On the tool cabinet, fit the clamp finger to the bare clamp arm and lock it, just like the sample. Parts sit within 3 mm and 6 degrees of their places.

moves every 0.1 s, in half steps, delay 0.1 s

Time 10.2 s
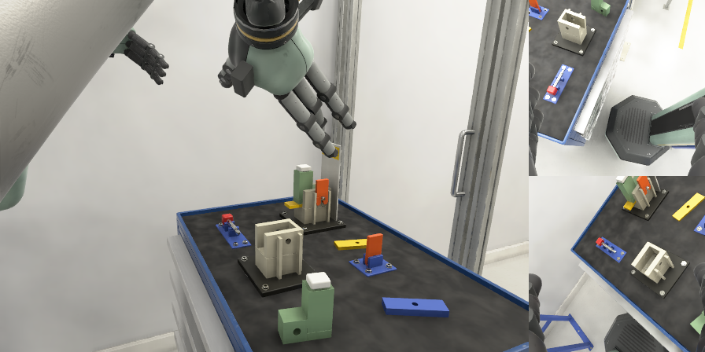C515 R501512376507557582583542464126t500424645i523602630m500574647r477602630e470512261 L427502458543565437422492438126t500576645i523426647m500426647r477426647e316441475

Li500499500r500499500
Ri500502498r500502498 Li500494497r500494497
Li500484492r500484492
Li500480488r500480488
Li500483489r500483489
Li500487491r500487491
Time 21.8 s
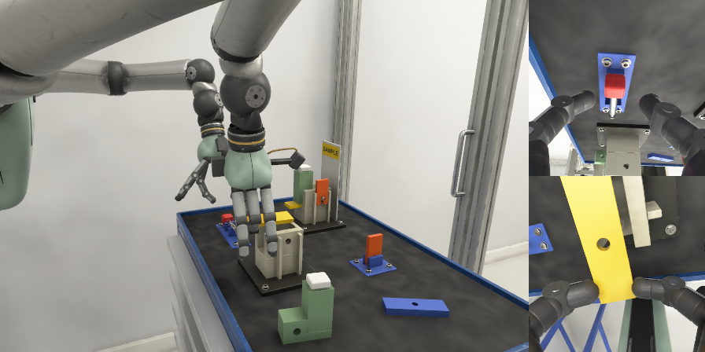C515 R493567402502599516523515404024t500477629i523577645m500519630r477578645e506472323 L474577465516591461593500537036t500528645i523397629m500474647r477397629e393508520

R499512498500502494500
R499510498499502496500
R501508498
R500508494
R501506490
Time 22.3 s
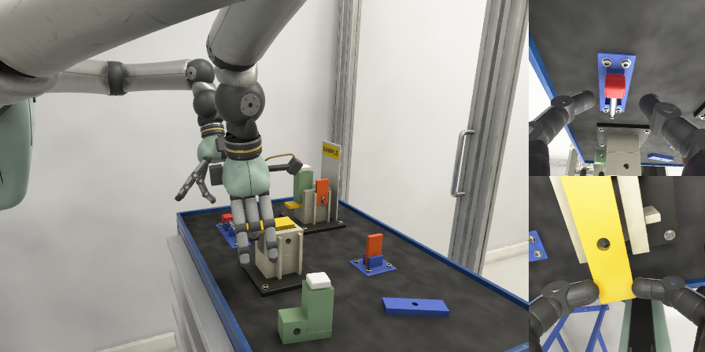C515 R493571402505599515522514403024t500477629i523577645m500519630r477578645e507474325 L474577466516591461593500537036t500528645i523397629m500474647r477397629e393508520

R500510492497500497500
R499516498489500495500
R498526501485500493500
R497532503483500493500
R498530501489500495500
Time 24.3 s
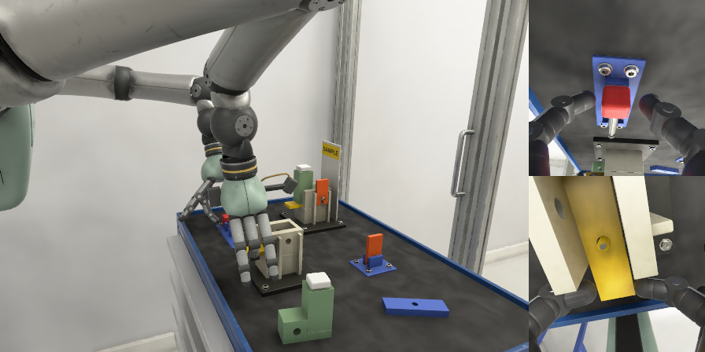C515 R493579402511599502523500403032t500473629i523579645m500523630r477580644e508475338 L477588458515591461592501538036t500528645i523397629m500474647r477397629e399511517

R506428487499500504500t500495500i500517490r500514492
R521420471498500512500t500498500i500516490r500513491
R539426453496502520500i500512492m500501500r500511492e482466428
R558442438494502527500i500507494r500509493e478466428
R568466429493502531500e485486441
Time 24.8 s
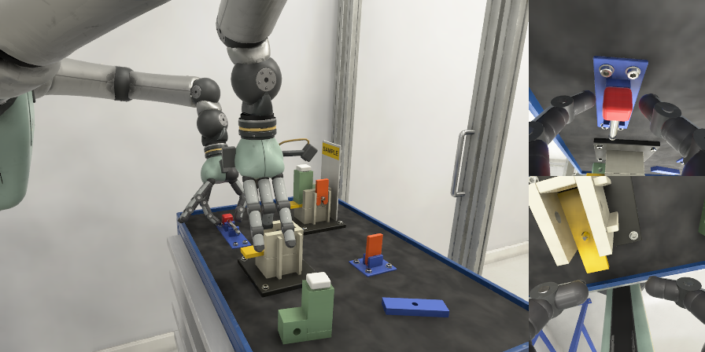C515 R501560392497600500522500402043t500469629i523600632m500529630r477599632e503465322 L477588458515591461592501538036t500528645i523397629m500474647r477397629e399511517

R569488425493502531500i500503497e496508457
R569502425493502531500e504516480
R564516427493502531500r500501499e510518503 L498500499
R557524430493502529500
R541528441493502523500
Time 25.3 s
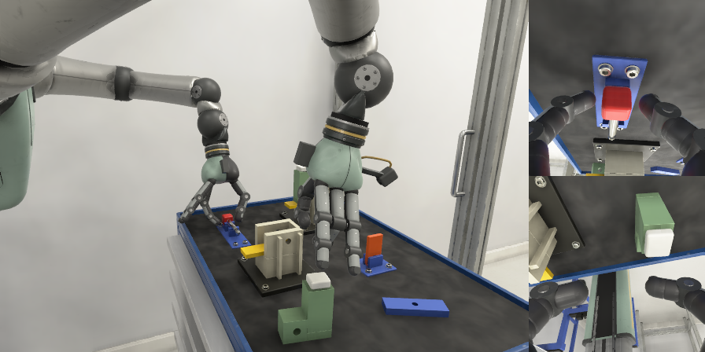C515 R519561372467594495519501402043t500469629i523599632m500529630r477602629e504469317 L477588458515591461592501538036t500528645i523397629m500474647r477397629e399511517

R526530456495502517500e508504536
R508526473e505498526
R495516488498498501500
R491508495 L496498499
R494502498500500500500
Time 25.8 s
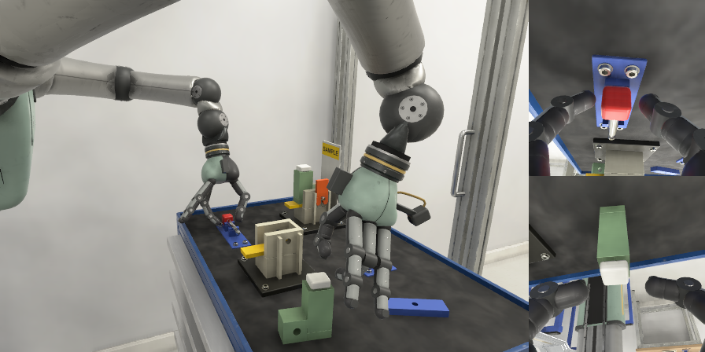C515 R522567366459591492519500402043t500469629i523600632m500529630r477602629e505470320 L477588457515591461592501538036t500528645i523397629m500474647r477397629e399511517

hold
hold
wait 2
L498498501
R496498501
hold
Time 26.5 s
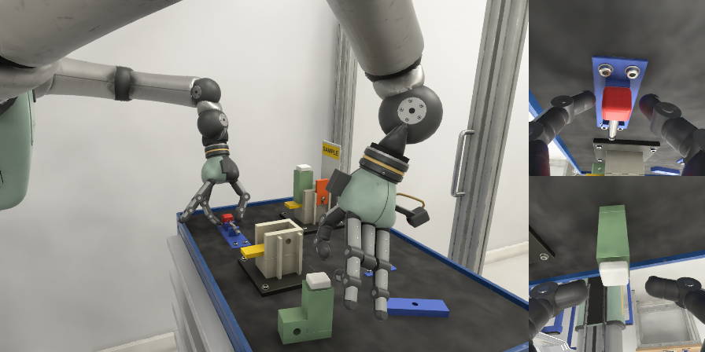C515 R521567366459591493519501402043t500469629i523600632m500529630r477602629e505470320 L477588458515591461592501538036t500528645i523397629m500474647r477397629e399511517

hold
hold
R494506498
R488516498
R480526498499502502500
R474532496
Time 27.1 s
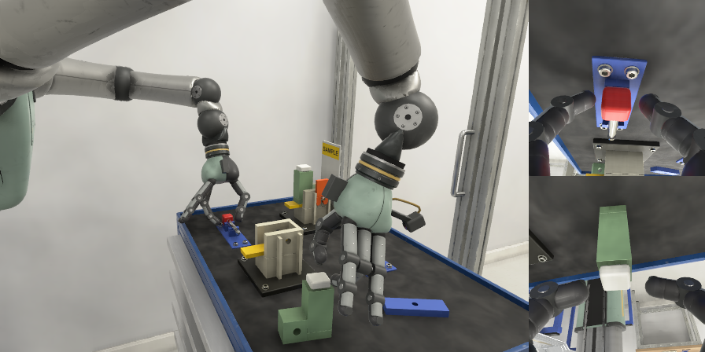C515 R519571366459591493518500402043t500469629i523600632m500529630r477602629e505472319 L477588458515591461592501538036t500528645i523397629m500474647r477397629e399511517

R475532494
R480524496
R484514497
R488508498 L496500501
R494504500
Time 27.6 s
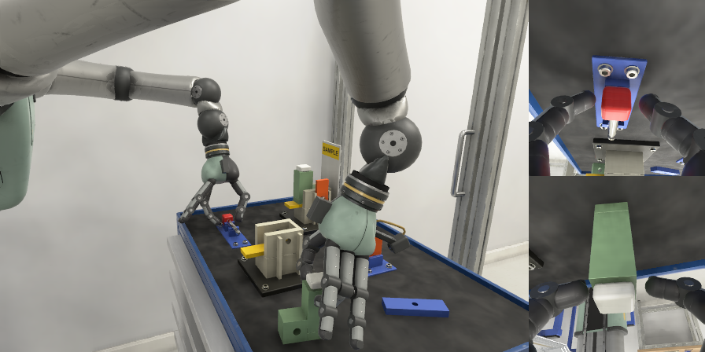C515 R515577365458591493518500402043t500469629i523600632m500529630r477602629e506475316 L477588458515591461592501538036t500528645i523397629m500474647r477397629e399511517

R496500499
L498498499
R498498499
Rt500503500i500503497m500498500 Lt500499500m500502500
Rt500506500m500495500 Lt500495500m500505500
Rt500506500
Rm500495500 Lt500495500m500505500
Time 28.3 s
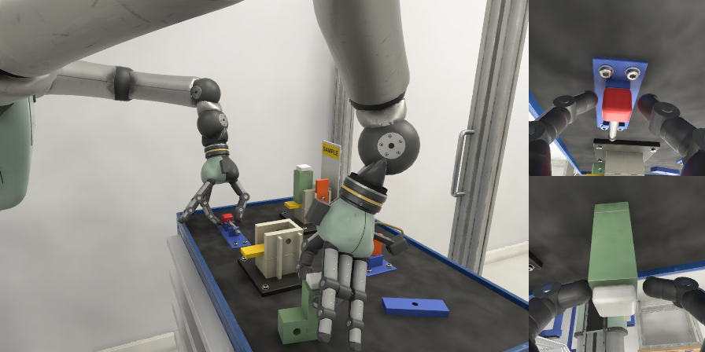C515 R515577365458591493518500402035t500473629i523599632m500526630r477602629e506476316 L477588458515591461592501538030t500525645i523397629m500478647r477397629e399511517

Rt500503500m500495500 Lt500495500m500505500
Rm500495500 Lt500495500m500505500
Rt500503499m500495500 Lt500495500m500505500
Rt500503499m500500501 Lt500499500m500502500
Rt500499500m500499500 Lt500492497i500503503m500514494r500503503
Rt500504498i500502498m500491496r500497502 Lt500483493i500506505m500526487r500506505
